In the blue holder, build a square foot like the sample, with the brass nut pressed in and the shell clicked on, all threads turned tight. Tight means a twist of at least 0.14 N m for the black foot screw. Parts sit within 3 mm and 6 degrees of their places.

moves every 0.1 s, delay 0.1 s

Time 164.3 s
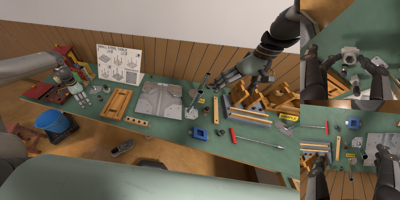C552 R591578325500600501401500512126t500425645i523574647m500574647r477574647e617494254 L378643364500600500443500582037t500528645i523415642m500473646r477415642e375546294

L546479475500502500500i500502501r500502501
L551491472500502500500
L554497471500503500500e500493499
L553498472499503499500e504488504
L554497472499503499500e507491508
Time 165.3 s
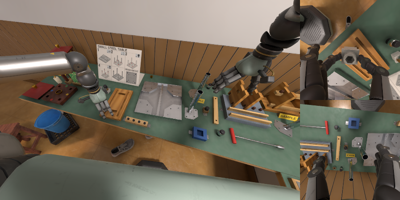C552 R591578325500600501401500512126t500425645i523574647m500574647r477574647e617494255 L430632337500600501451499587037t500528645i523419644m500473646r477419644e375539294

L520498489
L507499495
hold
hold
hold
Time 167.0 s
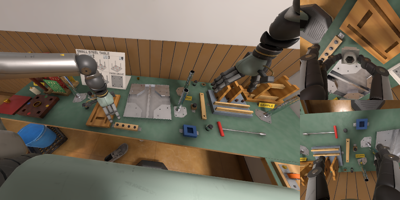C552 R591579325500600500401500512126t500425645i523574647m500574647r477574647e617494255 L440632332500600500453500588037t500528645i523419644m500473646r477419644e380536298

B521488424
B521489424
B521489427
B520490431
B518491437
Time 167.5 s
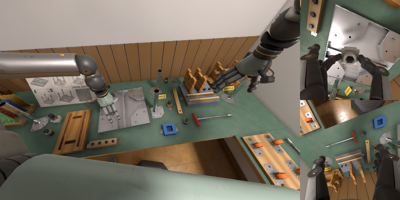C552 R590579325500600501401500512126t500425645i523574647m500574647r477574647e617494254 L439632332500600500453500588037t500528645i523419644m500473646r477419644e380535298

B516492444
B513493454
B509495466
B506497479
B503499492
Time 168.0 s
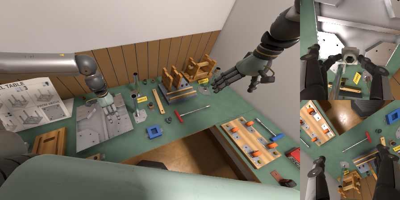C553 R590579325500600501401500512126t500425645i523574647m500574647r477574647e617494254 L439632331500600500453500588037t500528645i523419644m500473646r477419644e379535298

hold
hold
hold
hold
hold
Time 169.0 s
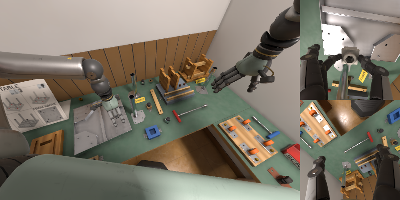C552 R591578325500600501401500512126t500425645i523574647m500574647r477574647e617494255 L448635326500600500453500588037t500528645i523419644m500473646r477419644e385536303

L546505473500502500500e540498528
L545503475500502500500e543498526
L547501476500503499500
L548499480500504499500
L548499484500504500500
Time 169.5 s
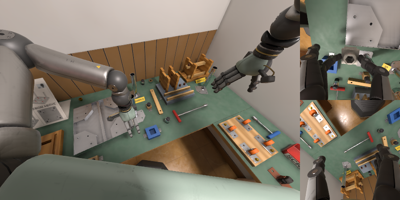C552 R590578325500600501401500512126t500425645i523574647m500574647r477574647e617494254 L473637313500600500457500590037t500528645i523419644m500473646r477419644e407535317

L549499487500503500500
L548499490500503499500e552501510
L542502492500503499500e546501506
L534506493500503499500
L519512496
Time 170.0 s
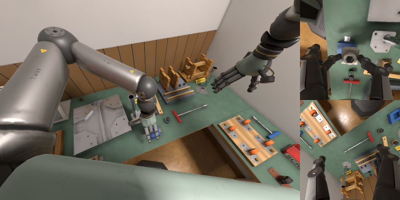C552 R590579325500600501401500512126t500425645i523574647m500574647r477574647e617494255 L499638306500600500463500593037t500528645i523419644m500473646r477419644e435536325

L506516499
L499512499
hold
hold
L500499499
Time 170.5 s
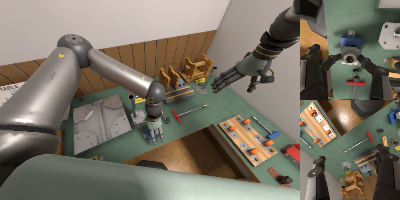C552 R590579325500600501401500512126t500425645i523574647m500574647r477574647e617494254 L504644305500600500464500593037t500528645i523419644m500473646r477419644e442541325

Lt500475491m500539482
L499502500500501500500t500465483m500551468
L498504500t500463482m500553466
L499505500
L499505501
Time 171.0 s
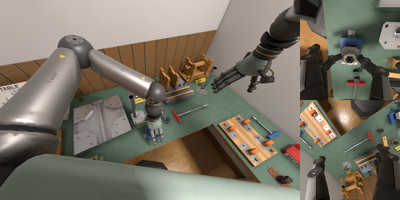C552 R590579325500600501401500512126t500425645i523574647m500574647r477574647e617494255 L504645306500600500465500594036t500528644i523419644m500473646r477419644e442541326

L499504500
L499504500
L499504499
L499504499
L500503499
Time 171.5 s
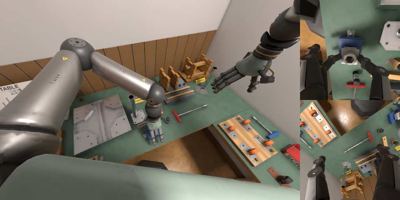C552 R590579325500600501401500512126t500425645i523574647m500574647r477574647e617494255 L504648306500600500465500594036t500527644i523419644m500473646r477419644e442543326

L500503499
L499504499
L499504499
L499504499
hold
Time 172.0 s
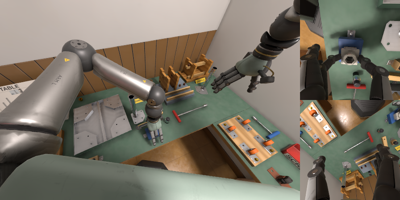C552 R590579325500600501401500512126t500425645i523574647m500574647r477574647e617494255 L504649306500600500465500594036t500527644i523419644m500473646r477419644e442545326

hold
L499501499t500481494m500531488
L499500499t500499500m500501500
L499500499t500501500m500500501
L499499499
L500497499t500500499m500501500
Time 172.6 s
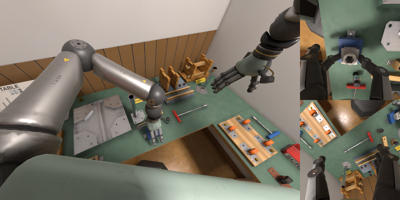C552 R590579325500600501401500512126t500425645i523574647m500574647r477574647e617494255 L504649306500600500465500594041t500529644i523419644m500471647r477419644e442544326

L500494499t500501500m500500499
L501492499t500503500m500498499
L501492499
L500495499t500502500i500495497m500498500r500495497
Li500488492r500488492
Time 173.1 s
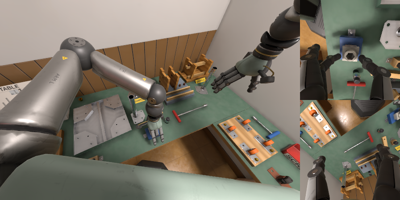C552 R590579325500600501401500512126t500425645i523574647m500574647r477574647e617494255 L505646306500600500465500594045t500532644i523419644m500469646r477419644e442543326

Lt500501500i500483489r500483489
Li500487491m500499500r500487491
Li500489492r500489492
Li500493495r500493495
L498500499
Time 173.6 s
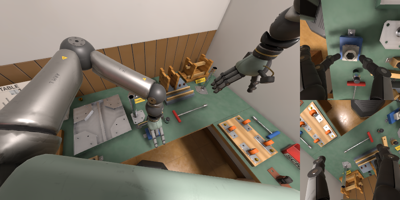C552 R590579325500600501401500512126t500425645i523574647m500574647r477574647e617494255 L505646306500600500465500594046t500533644i523403633m500468646r477403633e442543326

Lt500501500i500498498r500498498
hold
L498499499t500501501i500498498r500498498
Li500497497r500497497
hold
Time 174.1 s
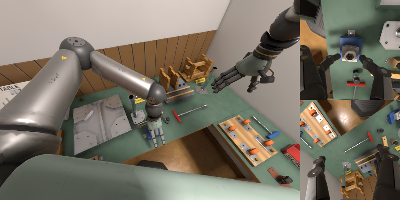C552 R590579325500600501401500512126t500425645i523574647m500574647r477574647e617494255 L504646306500600500465500594048t500534645i523400632m500468646r477400632e442543326

L499500499t500497500i500497497m500503500r500497497
Lt500495500m500505500
Lt500495500
L500500499t500495500m500505500
Lt500495500i500497497m500505500r500497497
L499501499t500495500
Lt500495500m500504500
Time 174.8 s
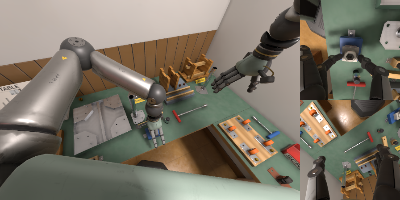C552 R590579325500600501401500512126t500425645i523574647m500574647r477574647e617494255 L504646306500600500465500594036t500528645i523400632m500474646r477400632e442543326

L499501499t500499500m500504500
L499503499m500505500
L499505499t500501500
L498506499502500501500m500505500
L498507499505500502500m500505500
L498508499
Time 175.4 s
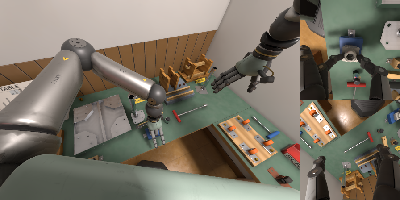C552 R590579325500600501401500512126t500425645i523574647m500574647r477574647e617494255 L505647306500600501465499594033t500527645i523401632m500476646r477401632e443544326

L498509501498500500500
L497509502494500498500m500505500
L496509502493500497500m500506500
L496510500e493507500
L497511498502500501500e508503500
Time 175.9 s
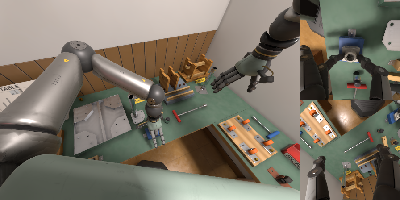C552 R590579325500600501401500512126t500425645i523574647m500574647r477574647e617494255 L505649307502600497465503594033t500528645i523401632m500477647r477401632e440546326

L497513497506500503500
L497514498507500504500
L496514499m500501500
L496514501498500500500t500494499i500498498m500509498r500498498
L496514502494500498500i500499499r500499499
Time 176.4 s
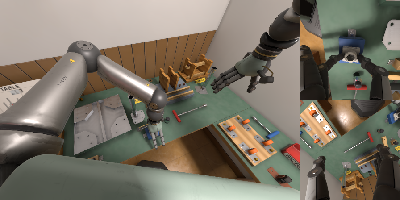C552 R590579325500600501401500512126t500425645i523574647m500574647r477574647e616494256 L505651306499600504465496594034t500528645i523401632m500477646r477401632e446545327

L496514501492500497500i500501500r500501500
L497513500497500499500
L498512498504500502500
L499509497506500503500
L498505498502500501500i500497498r500497498
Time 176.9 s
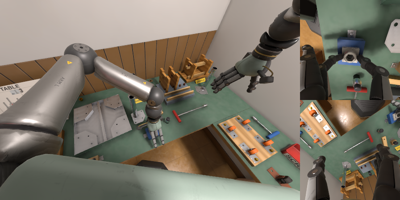C552 R591579325500600501401500512126t500425645i523574647m500574647r477574647e617494256 L505653307501600499465501594034t500527644i523406636m500476645r477406636e443547327

L497502500499500500500
L497499500
L498498500
L498499499500500500500m500509498
Lt500495499m500510498
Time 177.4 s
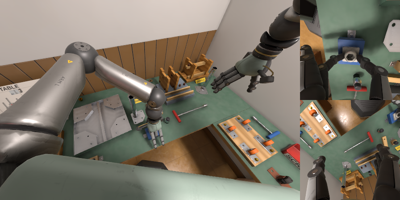C552 R590579325500600501401500512126t500425645i523574647m500574647r477574647e617494255 L505652306500600500465500594030t500526645i523404635m500478646r477404635e443546326

Li500501500m500511497r500501500
Lt500494498i500501501m500512496r500501501
Lt500495499i500500499m500509497r500500499
Lt500503500i500496497m500499499r500496497
Lt500512500m500487500
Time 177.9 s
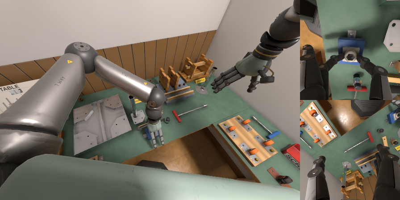C552 R590579325500600501401500512126t500425645i523574647m500574647r477574647e617494255 L504652306500600500465500594029t500526645i523406637m500479646r477406637e443546326

Lt500515500i500495496m500483500r500495496
L498491499t500514500i500496497m500481500r500496497
L497477500500499500500t500508500i500496496m500490500r500496496
L485468503500496500500m500496500
L467467508500492499500i500496496r500496496
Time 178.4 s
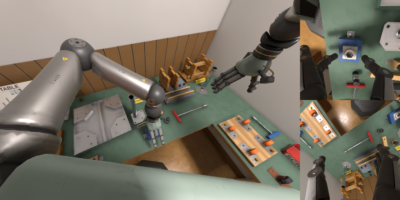C552 R590579325500600501401500512126t500425645i523574647m500574647r477574647e617494254 L503646306500600500464500593062t500540645i523401633m500460646r477401633e442543326

L450476512501488499500e442482490
L441489515501485499500e435490485
L438497516500484499500
L437500517500483499500
L438500519501483499500
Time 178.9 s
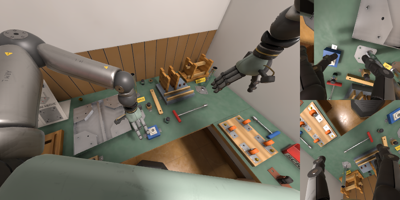C552 R590578325500600501401500512126t500425645i523574647m500574647r477574647e617494254 L475637314502600501442500581062t500540645i523398629m500460646r477398629e411536319

L440500521501483499500e443504464
L439500523501482500500
L441499526502481500500
L441500528502481500500
L442500529502481500500
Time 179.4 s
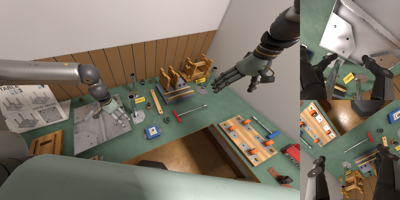C552 R591578325500600501401500512126t500425645i523574647m500574647r477574647e617494255 L442637327503600504418500557062t500540645i523398629m500460646r477398629e380540299

L443499530502481500500e479505473
L444498530502481500500e486503479
L443498530502482500500e489504483
L444498530502483500500
L444498530502484501500
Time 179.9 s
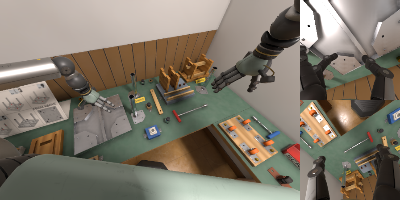C552 R591578325500600501401500512126t500425645i523574647m500574647r477574647e617494255 L411637343503600507403501526062t500540645i523398629m500460646r477398629e368543284

L443497531502484501500
L444496531502485501500
L444496531502486501500e506498510
L445496530502486501500e510497516
L448495529502487501500e512496518
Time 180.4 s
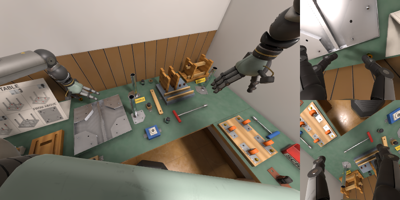C552 R591579325500600501401500512126t500425645i523574647m500574647r477574647e617494255 L380636361500600510400501497062t500540645i523398629m500460646r477398629e367544283

L453499525502488501500
L461505522502490501500
L474514514501493501500
L489521506
L497520500
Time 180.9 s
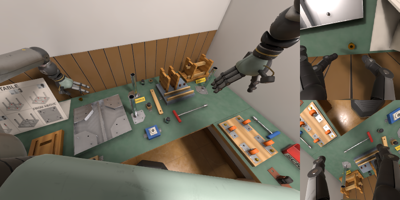C552 R591578325500600501401500512126t500425645i523574647m500574647r477574647e617494254 L360640372498599511402501479062t500540645i523398629m500460646r477398629e374545293

hold
hold
L502498499
hold
L501499499
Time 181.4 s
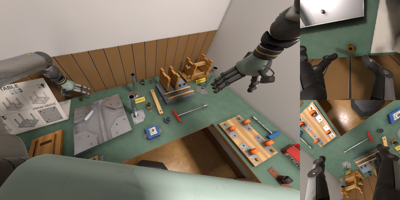C552 R591578325500600501401500512126t500425645i523574647m500574647r477574647e617494254 L360644372498599512402500479062t500540645i523398629m500460646r477398629e375548295

hold
L502498499
hold
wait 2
L500510501t500497500m500503500
L498522503t500495500m500505500
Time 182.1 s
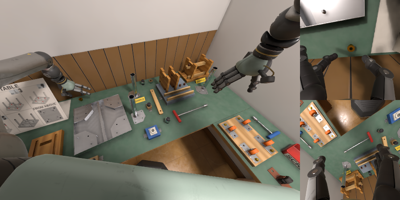C552 R591578325500600501401500512126t500425645i523574647m500574647r477574647e617494254 L360644372498599512402500479062t500540645i523398629m500460646r477398629e375548294

L498528503
L499526503t500495500m500505500
L500521501t500495500m500505500
L500514499t500498500
L501506499t500493499i500503503m500511498r500503503
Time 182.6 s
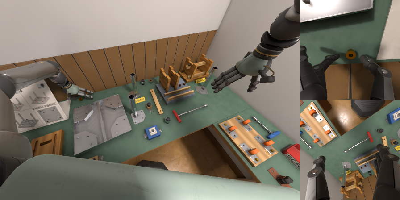C552 R591578325500600501401500512126t500425645i523574647m500574647r477574647e617494254 L359657374498599511402500479051t500535645i523398629m500466646r477398629e379555299

L501501498t500499500i500499500m500501500r500499500
Lt500494499i500501501m500507499r500501501
Lt500501500i500499499m500496501r500499499
Lt500499501m500500501
L500497499t500497501m500502501
